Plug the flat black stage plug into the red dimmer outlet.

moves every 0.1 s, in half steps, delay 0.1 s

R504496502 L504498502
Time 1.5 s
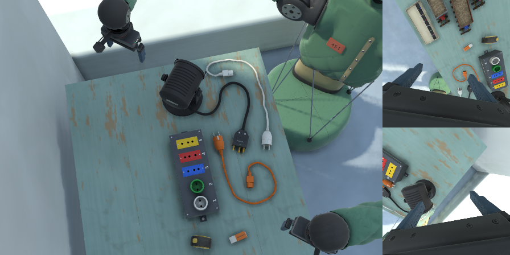C572 R445792412500600500412500547110e484759531 L574787265500600500412500547110e695751303

R504492502 L504494502
R504482502e497480487 L504482502e482494497
R504468502e497464487 L503468500e482478497
R504454502e497450487 L504454502e483464499
R503446503e500446484 L504448502e482462500
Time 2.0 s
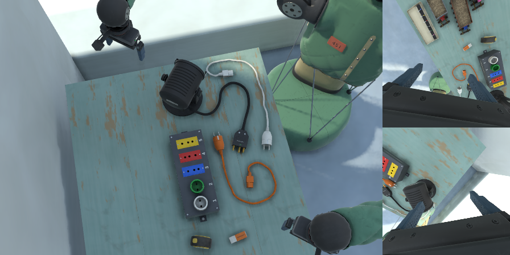C572 R445787412500600500412500547110e484754531 L574782265500600500412500547110e695746303

R503440503e500444484 L504442502e479462500
R503446500e500446484 L503448500e480464499
R503454500e497450484 L503454500e482464497
R503456500e497450487 L503456500e482464497
R504454502e497450487 L501454502e482462497
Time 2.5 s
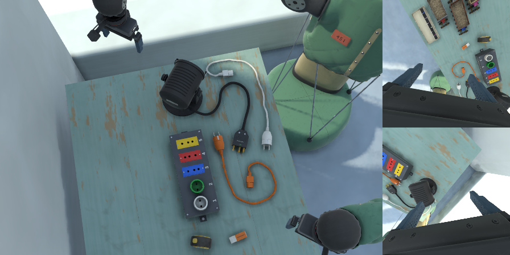C572 R444774411500600500412500547110e485742530 L574769265500600500412500547110e694734303

R504452502e497448487 L503452503e482462497
R504450502e498446486 L504450502e482460497
R504448502e498446486 L504450502e483460499
R504452502e498448486 L504454502e482462497
R504452502e497448487 L504454502e482462497
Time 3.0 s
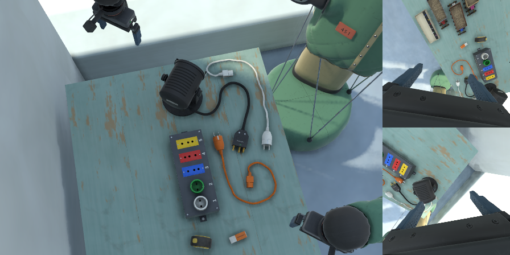C572 R445762412500600500412500547110e485730530 L574758265500600500412500547110e695722303

R503460503e495452488 L503462500e483466496
R503472503e495464488 L503474500e483476496
hold
hold
hold
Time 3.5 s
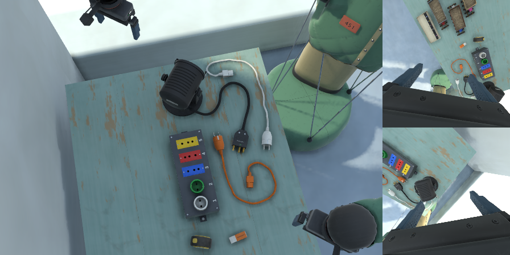C572 R444758412500600500412500547110e484724531 L574753265500600500412500547110e695716303

L504494502
hold
R511500501498500501460
R529518491498498501460
R551536480498498501460
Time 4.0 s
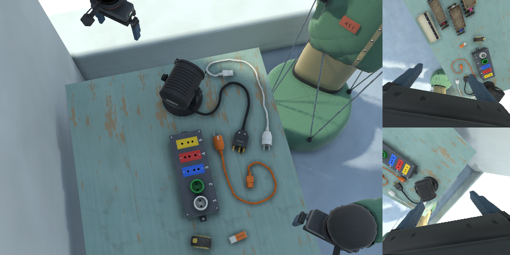C572 R447759411500600499411500546106e484725531 L574752265500600500412500547110e695716303

R570552471496496501462
R580558468494496502500
R585562467494496502500
R588562467494496502500
R588560467496496501500
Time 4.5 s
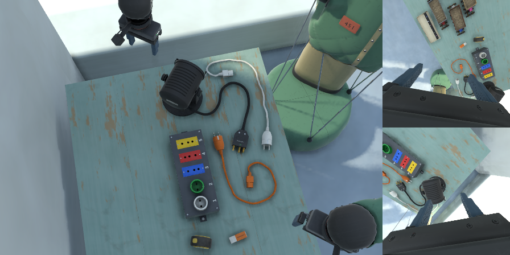C572 R466775402498600496410500544068e482728530 L574752265500600500412500547110e695716303

R589560465494496500500
R589560463493496501500
R588560464493496501500
R588560467494496502500
R588560467494494502500
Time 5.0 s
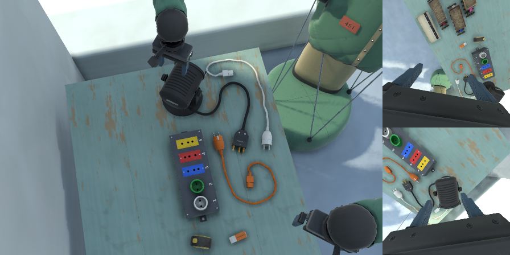C572 R487791393496600491409500541068e481724524 L574752265500600500412500547110e695716303

R586558465
R586560465494496500500
R588560464493496501500
R586562465493496501500
R583560465494496502500
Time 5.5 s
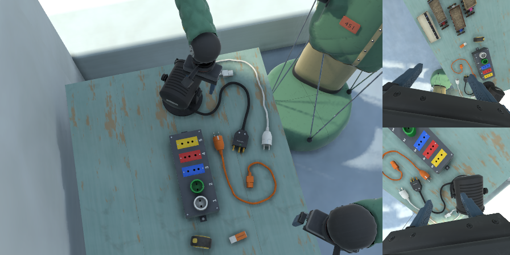C572 R509807383495599487407500537068e481714507 L574752265500600500412500547110e695716303

R583562465494494502500e498470393
R583564465493494501500
R583568465493496501500
R581570465493496501500
R578568465496496501500
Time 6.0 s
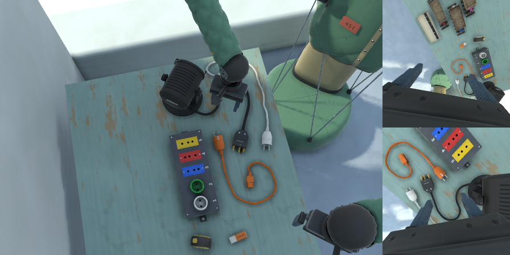C572 R529825374493598482406500533068e483706480 L574752265500600500412500547110e695716303

R572572467496496501500 L504496502
R566572469494496502500e502524374
R553570476493496501500e480562404
R538562480494496500500e476572423
R521548487e484552442
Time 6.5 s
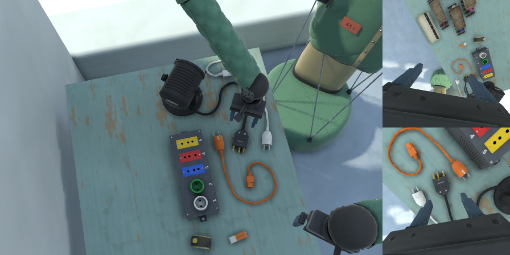C572 R544843367493597478405500530068e482713454 L574752265500600500412500547110e695716303

R513536491498498501500e492536451
R507520496e497522469
R504508499498500501500e499512480
R503500500e500506487
R503498500e501506489
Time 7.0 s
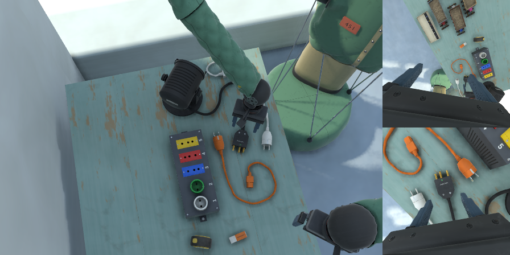C572 R546849365492597477404500530068e481717449 L575752265500600500412500547110e695715303

Re501506489
hold
hold
hold
hold
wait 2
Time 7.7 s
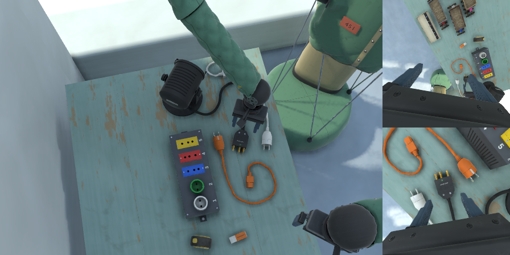C572 R546849365493597477404500530068e481717449 L574752265500600500412500547110e695716303

R504496502
hold
R504496502
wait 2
R500504497491498502500
R499512493481498506500
R498520491472496508500
R498520489470496508500
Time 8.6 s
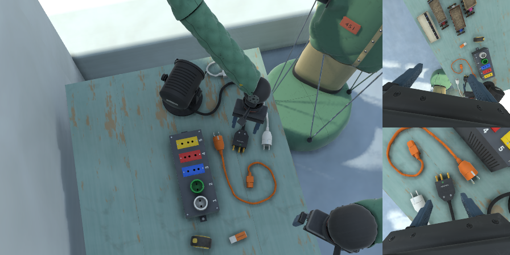C572 R545852364490594466404500528068e478722450 L574752265500600500412500547110e695716303

R498520489467496507500
R500522487467496507500
R501524489468498509500e476568494
R499524490472498508500e490546479
R503526492480498507500e493538474
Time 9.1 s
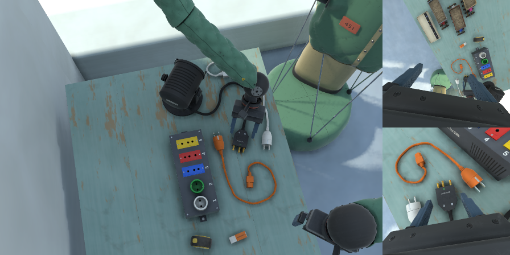C572 R544858361485580443403500526068e471739452 L574752265500600500412500547110e695716303

R502530493487498503500e501526467 L506498500
R502526496e507512465
R500516497e511496467
R502510499
hold
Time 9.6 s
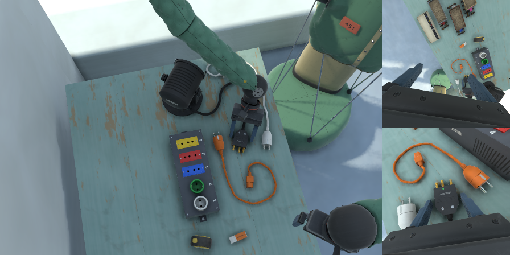C572 R544864359484577438403500525068e472741446 L574752265500600500412500547110e695716303

R501500502
R503498503500500500460
R503498503500500500460
R503496500500500500460
R503498500500500500460
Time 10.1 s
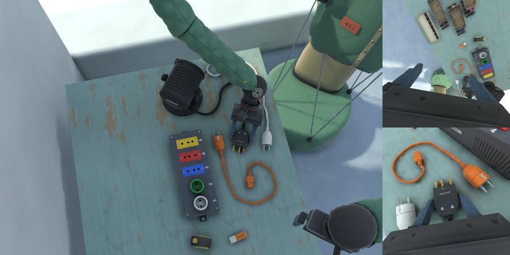C572 R544864359485577438403501525053e472741446 L574752265500600500412500547110e695716303

R503498500498500501490
R501498502500500500490
R501498502501500502490
hold
hold
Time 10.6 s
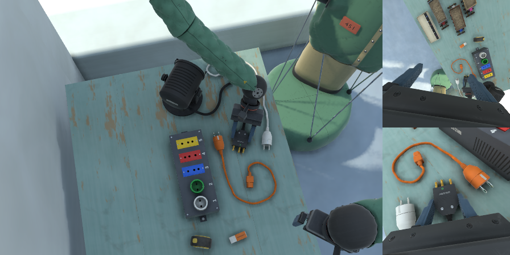C572 R544864359484577438403500525053e472741446 L574752265500600500412500547110e695716303

hold
hold
R503498500500500500500
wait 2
R501472502503504500500
R500448500506512498500
R497436497515528495500 L504496502
R493438495525544492500
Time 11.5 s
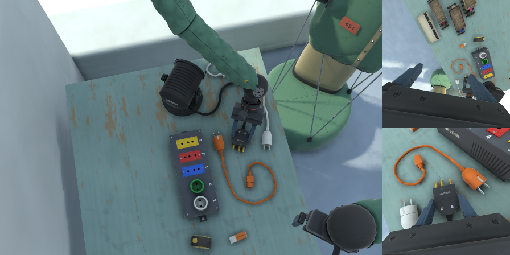C572 R543858359482579441405501530053e474733446 L574752265500600500412500547110e695716303

R489440494531556487500
R486444493530560482500
R482448492527558479500e520464493
R479450491526560475500e498500510
R475452490523560472500e489512518
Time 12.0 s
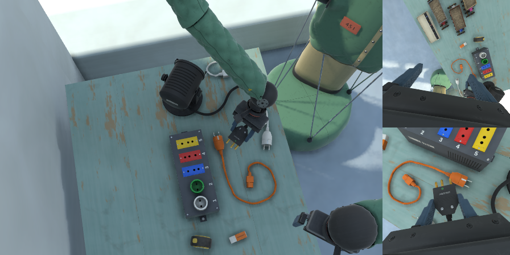C572 R539845357474593473430501571053e481719444 L575752265500600500412500547110e695716303

R474454488521558472500e489510518
R471456485518558469500e487516519
R470460484514558467500e492508518
R467464483511558467500
R463464482508560467500
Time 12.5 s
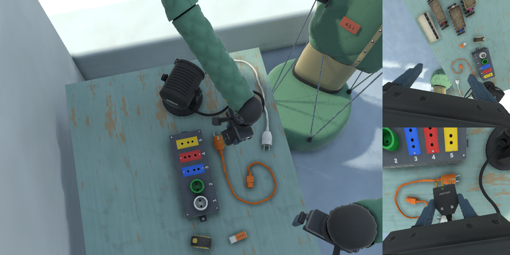C572 R532835354494600497475501597053e478720452 L574752265500600500412500547110e695716303

R462470483502560466500
R460474481500558466500
R462478480494558466500
R460480479491558465500e473554545
R459482477488558468500e474556549
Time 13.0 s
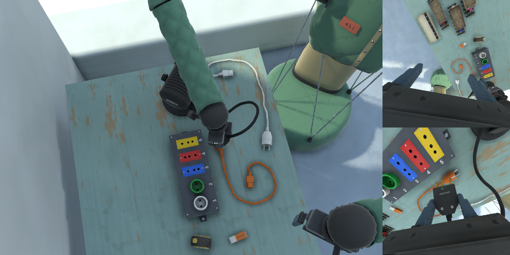C572 R521829348523597493527501596053e472729467 L574752265500600500412500547110e695716303

R456484477485560468500e480548547
R458488478482560470500e485536547
R458490478479558473500e488532545
R456494477476558476500e493520541
R456500477473558478500e499504530
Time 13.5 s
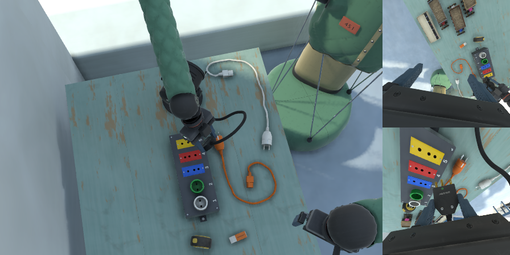C572 R509827342536586463572500570053e468737483 L574752265500600500412500547110e695716303

R460502479473556481500e504486517
R465506480474552485500e513460494
R473506484477544488500e524432466
R478506487481536493500e531420444
R485504492486526496500e528436441
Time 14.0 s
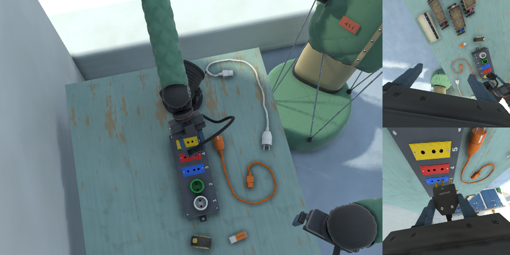C572 R499829337523569431595500532053e474723482 L574752265500600500412500547110e695716303

R490502495490516498500e519462452
R494500500496510498500e507488468
R498498501499506498500
R501496502
hold
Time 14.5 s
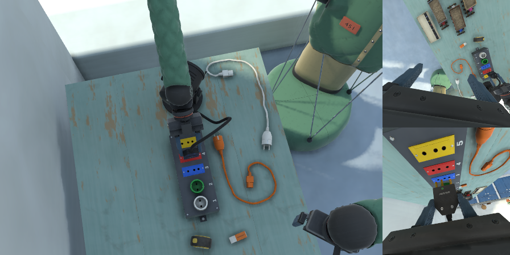C572 R496830336516564425598500521053e478714476 L574752265500600500412500547110e695716303

hold
hold
R506496500499502498500
hold
hold
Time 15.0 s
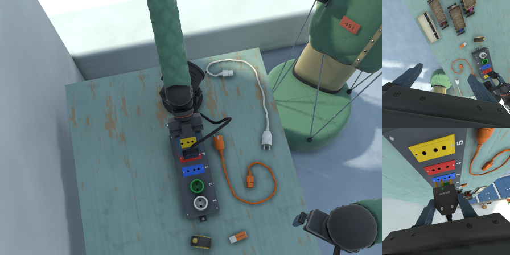C572 R497830336516564425598500521053e478714476 L574752265500600500412500547110e695716303

hold
R502506509
R503518516
R503524516501502502500e490522485
R504520510e492520478
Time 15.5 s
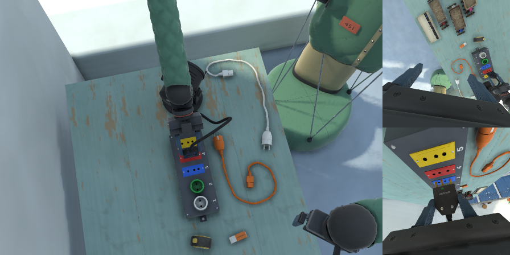C572 R496834338515564425598500520053e478715476 L574752265500600500412500547110e695716303

R504514505e490520479
R503510503e490522482
R501506502
R501506502
R503506500
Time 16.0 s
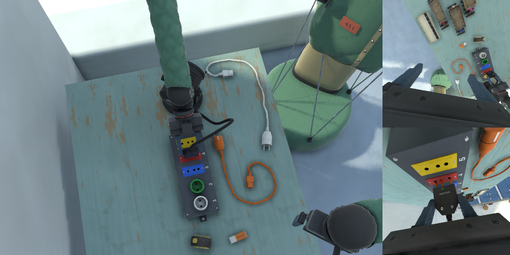C572 R496837339515564425598501520053e477716474 L574752265500600500412500547110e695716303

R506510500
hold
hold
hold
hold
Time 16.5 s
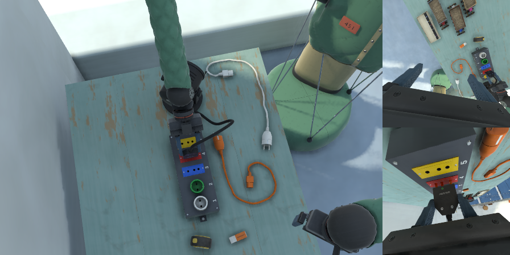C572 R496839339515564425598501520053e477717473 L574752265500600500412500547110e695716303

R506506500
R506514500
R504522499503500497500
R504526499
R504526499
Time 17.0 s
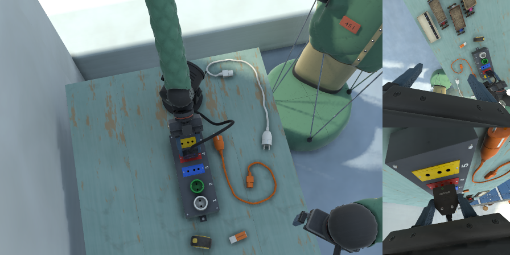C572 R496841339515564425598501520053e476719472 L575752265500600500412500547110e695716303

R506530500504502499500
R504532499
R506532498
R504534499
hold
